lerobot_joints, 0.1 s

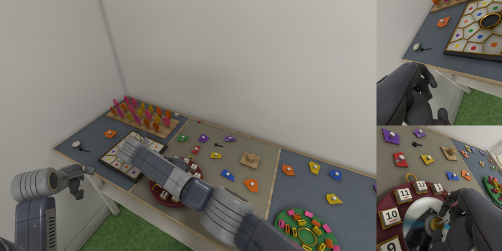R joints -41 63 -41 31 4 -113 125, 479 95 816, 1 -3 -100, 33 -94 3, 13, tips 17 27 107, 19 66 107, 6 45 64, -10 42 56, -22 42 51. L joints 101 18 -68 114 16 -83 5, 384 413 839, 0 0 -100, -86 -50 0, 25, tips 16 -19 106, 16 -75 107, 6 -44 74, -10 -40 66, -21 -39 60. Torso joints 541. Base. Camera 116 -11 1412, 74 12 -66, 14 -99 -2
{"right_j1.pos": -41.2, "right_j2.pos": 63.1, "right_j3.pos": -40.7, "right_j4.pos": 30.5, "right_j5.pos": 4.3, "right_j6.pos": -112.5, "right_j7.pos": 125.3, "right_grip.pos": 14, "right_thumb_x.pos": 16.6, "right_thumb_y.pos": 27.2, "right_thumb_z.pos": 106.5, "right_index_x.pos": 19.1, "right_index_y.pos": 65.6, "right_index_z.pos": 107.5, "right_middle_x.pos": 6.1, "right_middle_y.pos": 45.0, "right_middle_z.pos": 63.5, "right_ring_x.pos": -10.1, "right_ring_y.pos": 42.4, "right_ring_z.pos": 56.2, "right_little_x.pos": -21.8, "right_little_y.pos": 41.9, "right_little_z.pos": 51.2, "left_j1.pos": 100.8, "left_j2.pos": 17.5, "left_j3.pos": -67.6, "left_j4.pos": 114.2, "left_j5.pos": 16.1, "left_j6.pos": -83.3, "left_j7.pos": 5.3, "left_grip.pos": 26, "left_thumb_x.pos": 16.1, "left_thumb_y.pos": -19.1, "left_thumb_z.pos": 106.2, "left_index_x.pos": 16.4, "left_index_y.pos": -74.8, "left_index_z.pos": 107.4, "left_middle_x.pos": 6.1, "left_middle_y.pos": -43.7, "left_middle_z.pos": 74.2, "left_ring_x.pos": -9.8, "left_ring_y.pos": -40.4, "left_ring_z.pos": 66.3, "left_little_x.pos": -21.2, "left_little_y.pos": -39.3, "left_little_z.pos": 59.6, "t1.pos": 541.2, "forward.pos": 0.0, "left.pos": 0.0, "turn_left.pos": 0.0}

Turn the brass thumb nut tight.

{"right_j1.pos": -41.1, "right_j2.pos": 63.0, "right_j3.pos": -40.7, "right_j4.pos": 30.8, "right_j5.pos": 4.3, "right_j6.pos": -112.7, "right_j7.pos": 125.1, "right_grip.pos": 20, "right_thumb_x.pos": 16.2, "right_thumb_y.pos": 23.9, "right_thumb_z.pos": 107.1, "right_index_x.pos": 18.8, "right_index_y.pos": 68.9, "right_index_z.pos": 107.5, "right_middle_x.pos": 6.1, "right_middle_y.pos": 44.9, "right_middle_z.pos": 63.7, "right_ring_x.pos": -10.2, "right_ring_y.pos": 42.6, "right_ring_z.pos": 55.9, "right_little_x.pos": -21.4, "right_little_y.pos": 41.9, "right_little_z.pos": 51.1, "left_j1.pos": 100.8, "left_j2.pos": 17.5, "left_j3.pos": -67.6, "left_j4.pos": 114.3, "left_j5.pos": 16.1, "left_j6.pos": -83.4, "left_j7.pos": 5.3, "left_grip.pos": 27, "left_thumb_x.pos": 15.9, "left_thumb_y.pos": -18.3, "left_thumb_z.pos": 106.6, "left_index_x.pos": 15.8, "left_index_y.pos": -74.7, "left_index_z.pos": 107.5, "left_middle_x.pos": 6.1, "left_middle_y.pos": -44.0, "left_middle_z.pos": 74.8, "left_ring_x.pos": -9.8, "left_ring_y.pos": -40.5, "left_ring_z.pos": 66.8, "left_little_x.pos": -21.4, "left_little_y.pos": -39.3, "left_little_z.pos": 60.0, "t1.pos": 541.2, "forward.pos": 0.0, "left.pos": 0.0, "turn_left.pos": 0.0}
